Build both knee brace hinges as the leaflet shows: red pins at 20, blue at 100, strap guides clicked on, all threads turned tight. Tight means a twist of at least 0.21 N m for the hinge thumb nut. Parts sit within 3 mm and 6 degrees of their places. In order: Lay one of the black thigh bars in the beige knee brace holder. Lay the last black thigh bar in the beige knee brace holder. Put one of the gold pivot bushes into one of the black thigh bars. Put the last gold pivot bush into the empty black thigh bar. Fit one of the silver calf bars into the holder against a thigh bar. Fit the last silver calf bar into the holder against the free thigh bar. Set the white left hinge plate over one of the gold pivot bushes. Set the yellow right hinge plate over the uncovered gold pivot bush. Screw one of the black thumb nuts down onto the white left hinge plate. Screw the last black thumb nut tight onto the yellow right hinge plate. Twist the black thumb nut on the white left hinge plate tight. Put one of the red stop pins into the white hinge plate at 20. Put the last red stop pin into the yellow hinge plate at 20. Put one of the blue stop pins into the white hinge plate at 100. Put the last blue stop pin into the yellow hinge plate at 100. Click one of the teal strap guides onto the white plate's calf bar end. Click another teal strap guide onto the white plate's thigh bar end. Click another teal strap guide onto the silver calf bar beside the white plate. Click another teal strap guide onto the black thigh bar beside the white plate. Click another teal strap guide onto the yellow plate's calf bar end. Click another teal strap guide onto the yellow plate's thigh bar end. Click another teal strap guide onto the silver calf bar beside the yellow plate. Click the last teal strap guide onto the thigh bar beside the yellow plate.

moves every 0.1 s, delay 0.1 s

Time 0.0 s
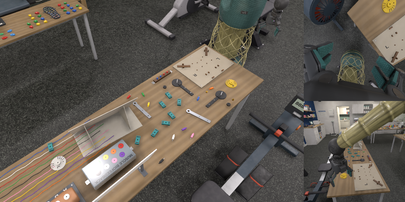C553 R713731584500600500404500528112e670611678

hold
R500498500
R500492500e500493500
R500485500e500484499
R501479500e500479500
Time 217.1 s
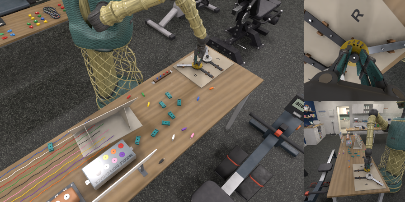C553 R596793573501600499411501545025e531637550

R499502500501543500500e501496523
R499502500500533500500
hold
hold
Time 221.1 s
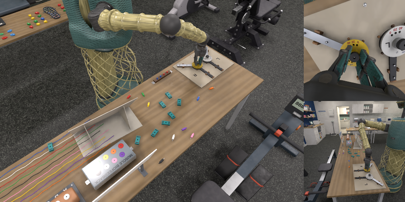C553 R596793574501600500600499506025e526664506

R499501499499555500500e503486514
R499501499499553500500
R499501499500554501500e503486516
R499501500500557501500
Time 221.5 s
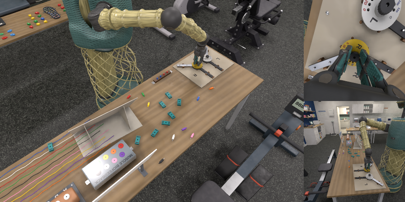C553 R596793574501600500573499432025e527658512

R499501500500557500500e504485521
R499502500500556500500
R498502499501556501500e503485522
R499502499500557501500e503484526
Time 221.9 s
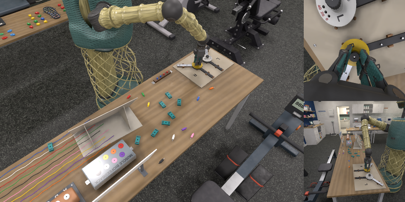C553 R596793574501600500499500400025e529651520

R498502499500557501500
R498502499500557501500e503485530
R499503500500557501500
R499503499500557501500e503488532
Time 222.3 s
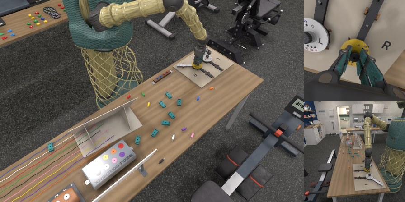C553 R596793574500600500425500434024e530644532

R499503499500557500500e502489532
R499503499500557500500
R497504500500558501500e501492536
R498504501499556500490e501493537
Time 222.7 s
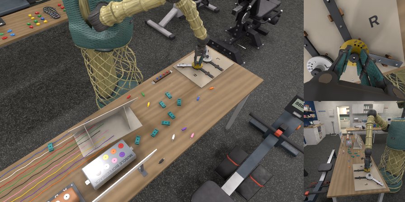C553 R596793573500600501401500512025e531638546

R498504500499554501500e501495539
R498505500500550501500
R499505500500533501500
R499505500500515501500
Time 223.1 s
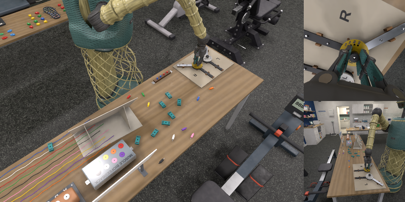C553 R596793573501600500434500575024e531635561

R498504499500504501504
hold
hold
hold
hold
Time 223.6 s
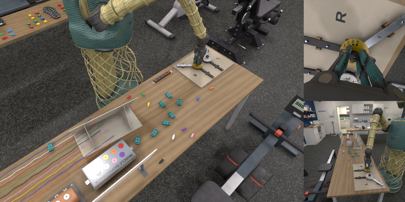C553 R596793574501600500438501578024e531635564

R498504499500502501514
hold
hold
R500500501500500500500
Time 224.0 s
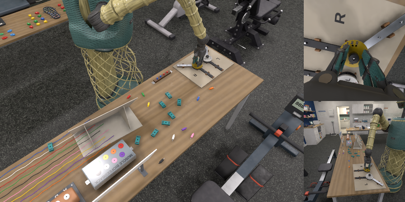C553 R596794573500600500439500579038e531635564

hold
hold
hold
R500494500
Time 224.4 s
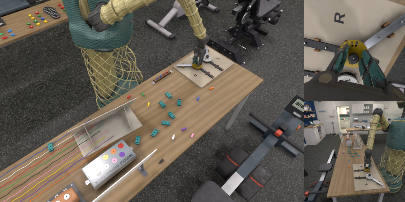C553 R596794573500600500439500579038e531635564

R500486500
R501475501500498500500
R502469502500494500500
R506473505500486500500e492486491
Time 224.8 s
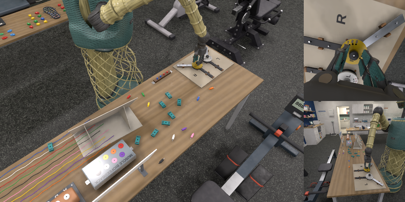C553 R596788573500600500438500579038e529631564

R509483509500477500500e497496486
R513491511500470501500e502504485
R515496513500466501500e505510484
R516497514500464500500
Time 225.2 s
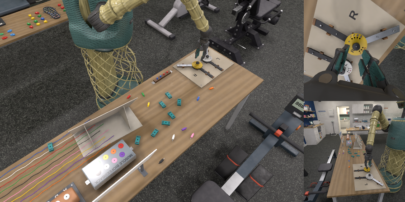C553 R600779577500600500416500555038e527628559

R516497514501463500500
R515497514501464500500
R515498513500464500500e507516485
R515497514500464499500e507517485
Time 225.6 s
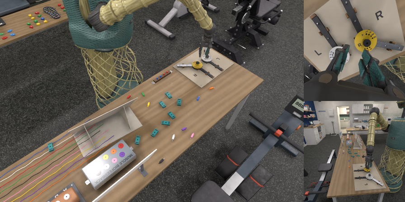C553 R607778583499600500400499502038e529634553

R515497514501464499500
R515497513501463500500
R515498513500464500500
R515498513500466500500e507519493
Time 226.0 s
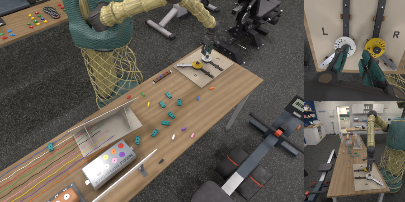C553 R614777588500600500414500449038e532641547

R513499512500470500500e506518493
R509506508500479499500
R505514505500488499500
R502517503500494500500
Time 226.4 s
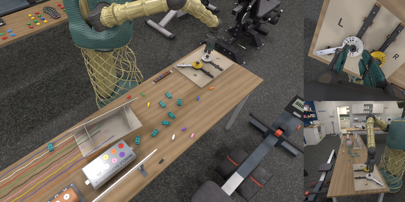C553 R620777593500600500444500417038e535649545

R501515501
R500508499
R499502499
hold
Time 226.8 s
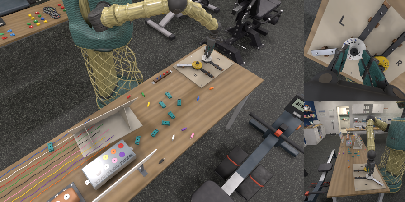C553 R620784594500600499449499414038e537654546

hold
hold
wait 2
R500504501
R500508502
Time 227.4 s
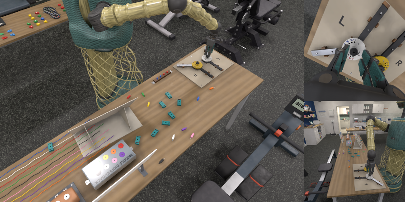C553 R620783593500600500449500414038e537653546

R500512502
R501514501
R500513501
R499510500e502508498
